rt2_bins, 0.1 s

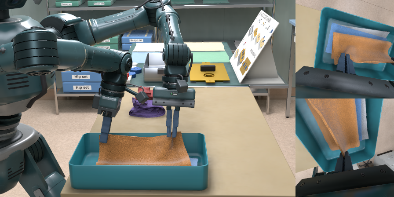R 323 40 93, -11 -24 -97, 47 -87 16, 3. L 478 137 103, 4 -22 -97, -89 -45 6, 3. Base. Camera 1017 -852 576, -50 81 -32, 85 52 -3

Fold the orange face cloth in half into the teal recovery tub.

0 127 130 125 127 128 128 255 126 130 125 128 128 128 241 128 128 128
